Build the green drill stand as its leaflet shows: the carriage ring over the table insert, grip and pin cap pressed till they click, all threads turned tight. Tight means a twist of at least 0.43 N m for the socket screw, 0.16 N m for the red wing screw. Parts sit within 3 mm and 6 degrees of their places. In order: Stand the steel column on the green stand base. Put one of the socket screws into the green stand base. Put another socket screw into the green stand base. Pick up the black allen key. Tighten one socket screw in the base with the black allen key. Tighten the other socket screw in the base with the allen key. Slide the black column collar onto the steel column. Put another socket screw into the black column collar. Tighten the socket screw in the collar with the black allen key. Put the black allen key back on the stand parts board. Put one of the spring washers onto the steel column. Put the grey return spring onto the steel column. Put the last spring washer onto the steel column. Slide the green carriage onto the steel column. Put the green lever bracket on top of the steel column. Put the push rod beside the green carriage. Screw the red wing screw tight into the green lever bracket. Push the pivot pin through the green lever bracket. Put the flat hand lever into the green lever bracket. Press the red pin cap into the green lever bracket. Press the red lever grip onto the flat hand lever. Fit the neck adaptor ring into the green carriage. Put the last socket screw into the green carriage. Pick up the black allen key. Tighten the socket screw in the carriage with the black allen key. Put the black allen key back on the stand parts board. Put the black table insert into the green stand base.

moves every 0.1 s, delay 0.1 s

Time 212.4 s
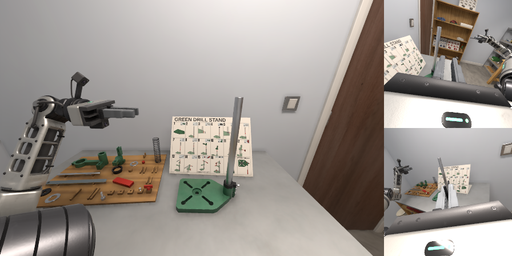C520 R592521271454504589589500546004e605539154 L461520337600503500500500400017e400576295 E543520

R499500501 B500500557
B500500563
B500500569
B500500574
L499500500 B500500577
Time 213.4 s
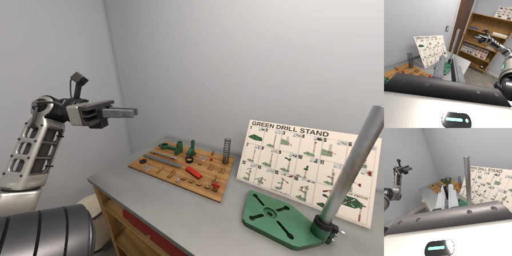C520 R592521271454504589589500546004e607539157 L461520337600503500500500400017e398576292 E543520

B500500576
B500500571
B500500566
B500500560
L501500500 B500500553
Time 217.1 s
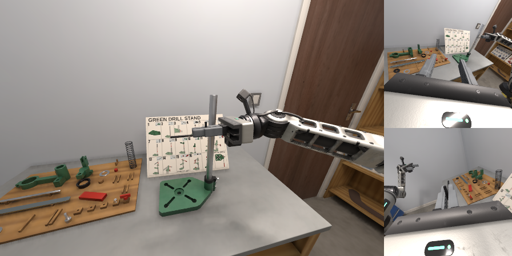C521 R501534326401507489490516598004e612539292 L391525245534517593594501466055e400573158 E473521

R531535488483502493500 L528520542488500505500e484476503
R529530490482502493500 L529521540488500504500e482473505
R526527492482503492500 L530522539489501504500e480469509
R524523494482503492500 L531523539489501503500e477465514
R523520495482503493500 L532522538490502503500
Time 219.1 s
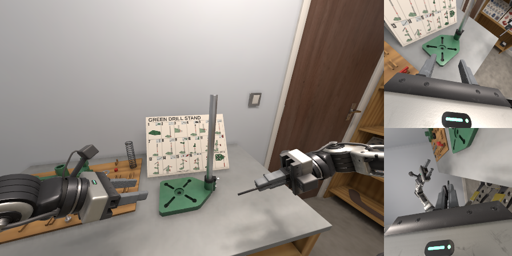C521 R544568319408538494538593504004e618518260 L465572322561552561572497431055e383521236 E473521

R511504503483508496500 L540520531503506499500e528515545
R510504503483508497500 L541519530503505499500
R510503504483508497500 L542518528503504499500
R509503504483509497500 L543517528502503499500
R509503504483509498500 L543517528501502500500e539518533
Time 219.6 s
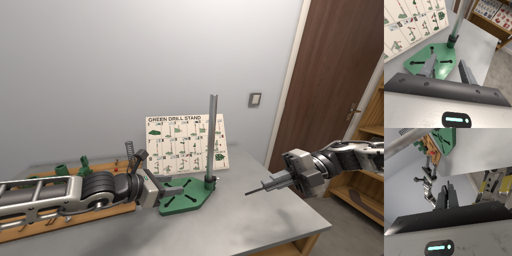C521 R550570320409542495541586469004e616513261 L488583337568548556564499423055e397531259 E473521

R509502505483509498500 L543517529501501500500e543513530
R508502505483509498500 L541517529e546512527
R507502505483509498500e498496503 L535517526e542512521
R507502505484509499500e497496506 L527515521e533516514
R506502506484509499500 L516510514
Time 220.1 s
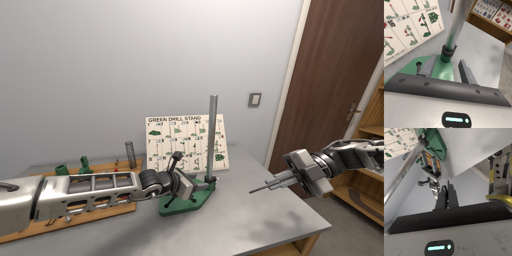C521 R554572323410544497536569437004e615510264 L509592350569547555563500422055e420538274 E473521

R506502506483509499500 L506505508
R505502506483508499500
R504502507483508499500 L501501501
R502501509483509500500
R500501510483509500500
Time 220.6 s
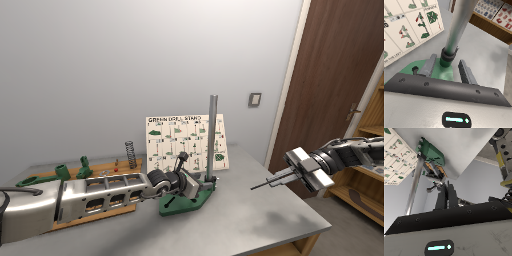C521 R557573327411545498523541412004e613507269 L513594353569547556563500422055e425544276 E473521

R499501510483509500500
R499501509483509500500
R499501509483509500500
R499502509485508500500
R499501506491505501500
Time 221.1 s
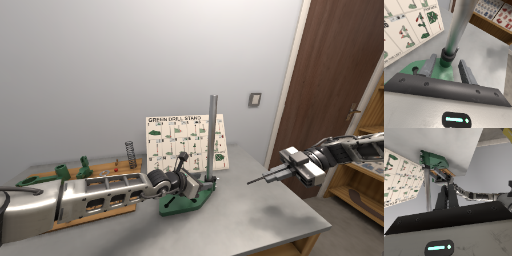C521 R556573332410544498509514401004e611507274 L512594353568547556563500422055e425544276 E473521

hold
R500500500499501500500
hold
hold
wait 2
R500500504493503500500
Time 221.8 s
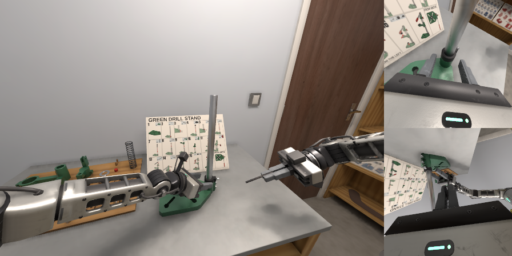C521 R556574333410543499505508400004e611507275 L513594353568547556563500422055e425544276 E473521

R499501507486507501500
R498502509483508501500
R498502509483508501500
R499502509483508502500
R499502508482509502500
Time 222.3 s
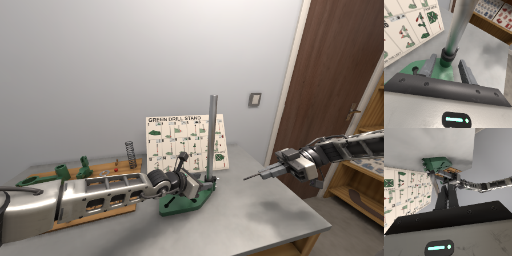C521 R556574337409542499493482402004e610508280 L512594353568547556563500422055e425544276 E473521

R498502508482508502500
R498502508483508502500
R498503508483508502500
R498503508482507502500
R498502508482507502500
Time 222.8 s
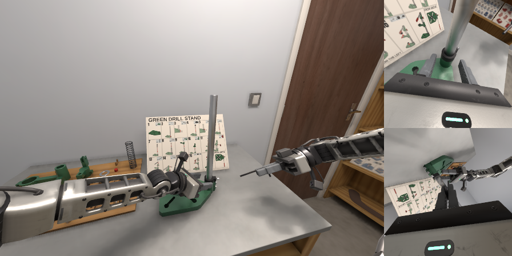C521 R555576341408538500481453414004e609509284 L512594353568547556563500422055e425544276 E473521

R499502507483507502500
R499502507483507502500
R498503507482507503500
R498503507482507503500
R498503507482507502500
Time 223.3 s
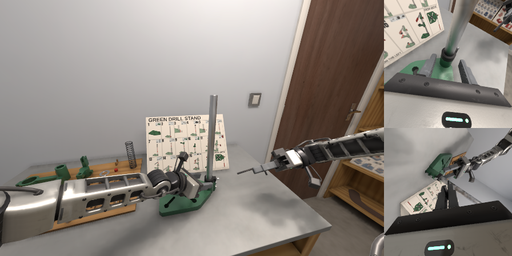C521 R554577345406533499474425440004e608513290 L512594353568547556563500422055e425544276 E473521

R498502507482506502500
R498503506482506503500
R499503506483506503500
R499502507483506503500
R498503506482505503500
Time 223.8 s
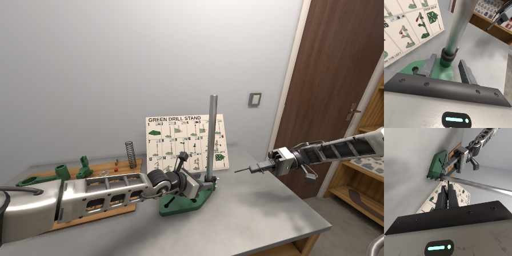C521 R553578349404529500472408471004e607517293 L512594353568547556563500422055e425544276 E473521

R498503506481505503500
R498503505482505503500
R498502505482505503500
R498502505482505503500
R498502505482505503500
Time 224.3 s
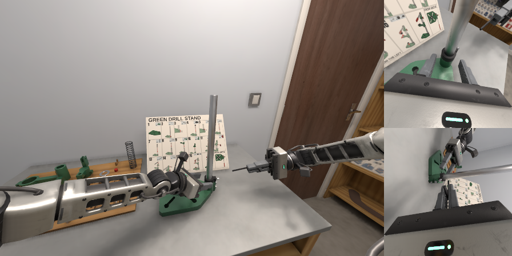C521 R552580352403523500477403507004e607521296 L512594353568547556563500422055e425544276 E473521

R498502504482505504500
R498502504481504504500
R498502503481504503500
R498502502485503503500
R499501501503500502500
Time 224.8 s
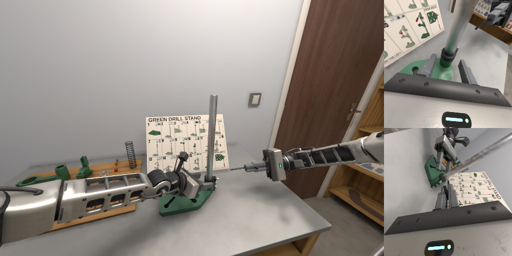C521 R551581353402518501484409539004e606524298 L512594353568547556563500422055e425544276 E473521

R499501500521497501500
R499501499530495500500
R499502499531495499500
R500502500531495499500
R499502500531495500500
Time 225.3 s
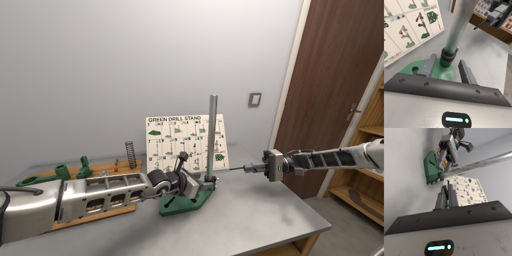C521 R550582354401516501484401506004e609529296 L512594353568547556563500422055e425544276 E473521

R499502501531495500500
R499502501530495500500
R500502501530495500500
R500502501531495500500
R499502501531495499500
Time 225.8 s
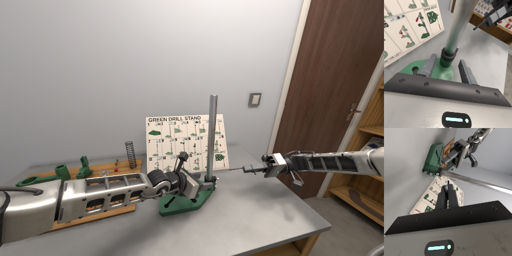C521 R550583354401516501486414450004e611534294 L512594353568547556563500422055e425544276 E473521

R499501501531495499500
R499501501531495500500
R499501501529496500500
R499500501518497500500
hold
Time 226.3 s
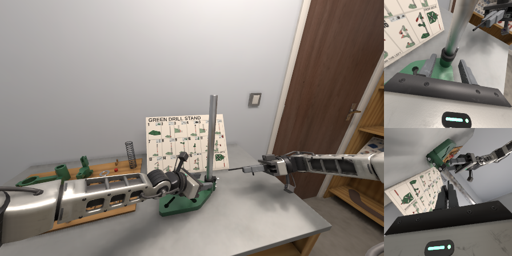C521 R549584354401516501492455411004e611537293 L512594353568547556563500422055e425544276 E473521

R500500500501500500500
hold
hold
R500500501512498500500
R499500501526496500500
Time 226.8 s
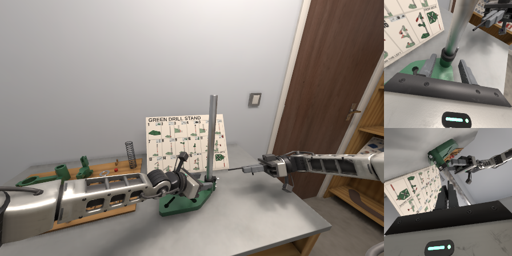C521 R549584354401516501493461408004e611537293 L512594353568547556563500422055e425544276 E473521

R499501502531495500500
R499501502531495500500
R499500502531495500500
R499500502531495499500
R499500502531495500500
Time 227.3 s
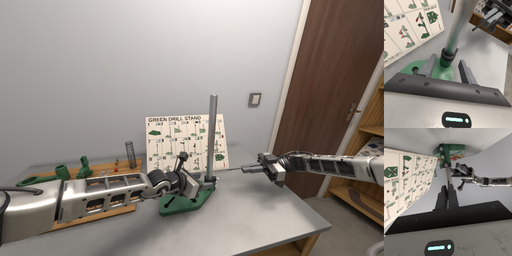C521 R549584355401516501501513401004e612540292 L512594353568547556563500422055e425544276 E473521

R499499502531495500500
R499499501531495500500
R498499501531495500500
R498499501530495500500
R499499501531496500500
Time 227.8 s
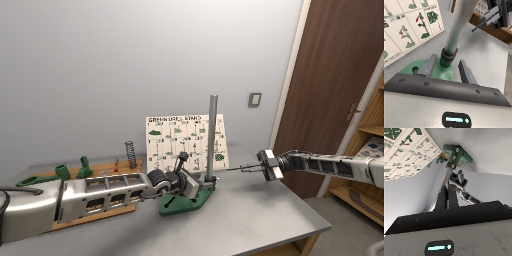C521 R548583356401516501511570429004e612542292 L512594353568547556563500422055e425544276 E473521

R499499501531496500500
R499499501531495500500
R499498501531495500500
R499498500531495499500
R498499500531495499500
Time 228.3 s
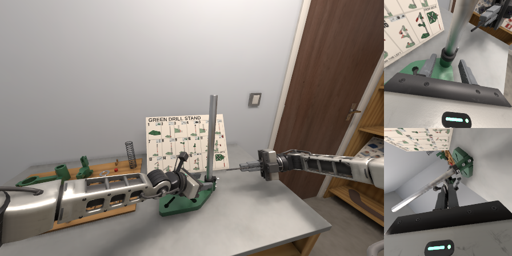C521 R548583357401516501515596474004e612542292 L512594353568547556563500422055e425544276 E473521

R498499500531495500500
R499498500531495500500
R499498500531495500500
R499498499531495500500
R498499499531495500500
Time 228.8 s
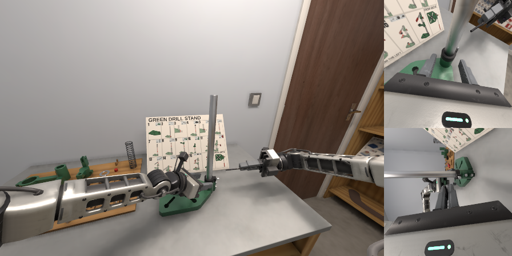C521 R547582357401516501515593532004e612541292 L512594353568547556563500422055e425544276 E473521

R498499499531495500500
R499499499531495500500
R499499499531495500500
R499499499531495500500
R499499498531495500500
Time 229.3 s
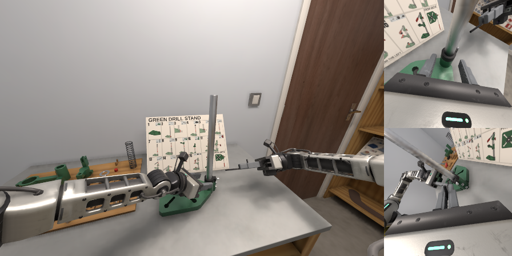C521 R546581356401516501510560580004e612540292 L512594353568547556563500422055e425544276 E473521

R499499498531495499500
R498500498531495499500
R498500498531495500500
R499500498531495500500
R499500498531495500500
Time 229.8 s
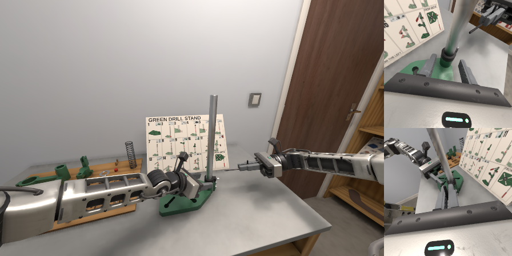C521 R545581355401516501502506600004e612538292 L512594353568547556563500422055e425544276 E473521

R499500498531495500500
R499500499529495500500
R500500499518497500500
hold
R500500500
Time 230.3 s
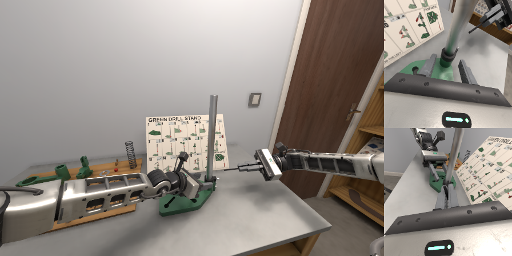C521 R545581354401516501494457590004e612538292 L512594353568547556563500422055e425544276 E473521

R499500500500500500500
hold
R500500500
hold
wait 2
L506507505
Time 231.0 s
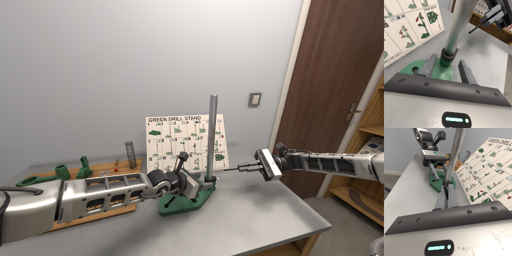C521 R545581354401516501494456590004e612538292 L512594353568547556563500422055e425544276 E473521

L511515510
L512517510
L509514508
L507511507
L507509506
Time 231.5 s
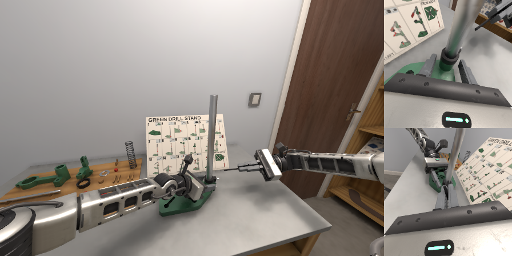C521 R545581354401516501494457590004e612538292 L517601356569547555563500422055e431554276 E473521

hold
L501501501
hold
hold
L500501500500500500460
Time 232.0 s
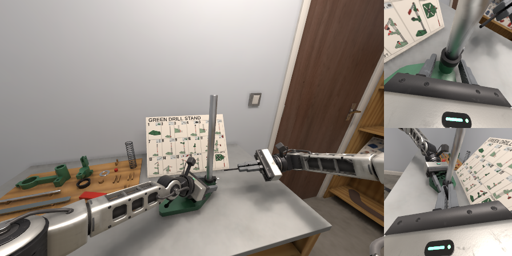C521 R545581354401516501494456590004e612538292 L519603358569547556563500422055e434558276 E473521

L500500500500500500460
L500500500500500500463
hold
L500499500
L499494500501500497500
L498488500502500494500
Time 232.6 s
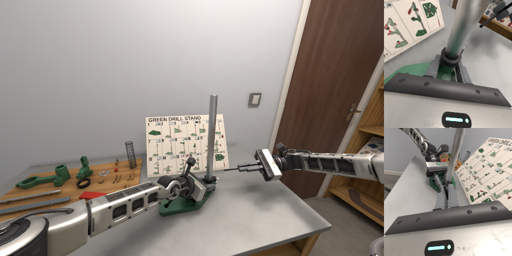C521 R545581354401516501494457590004e612538292 L519603358568547556563500422037e434558276 E473521

L497482499502500491500
L496480498502501490500
L496480498502501491500
L496482499501500492500
L497486499501500494500
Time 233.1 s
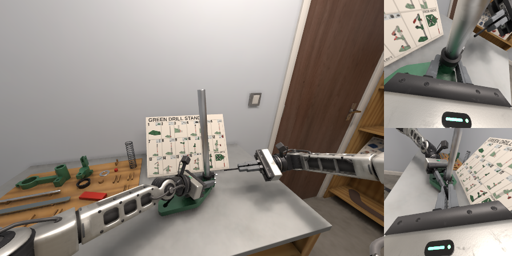C521 R545581354401516501494457590004e612538292 L517597358573537557563495422037e429562274 E473521

hold
hold
hold
R491501499498501500500
R483503499497501500500
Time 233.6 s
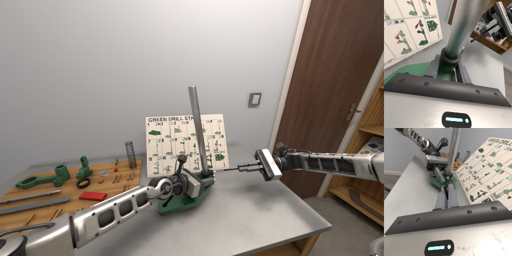C521 R545581354401516501494457590004e612538292 L516595358575533558563493423037e428564273 E473521

R483502500
R489501500
R494501500
hold
hold
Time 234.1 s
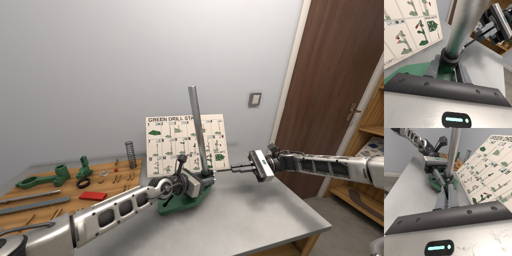C521 R538582354401516501495459591004e612541292 L516595358575533558563492423037e428564273 E473521

hold
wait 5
R498500499499500499500
R496500498
R494500499502500499500
R494500499502500500500
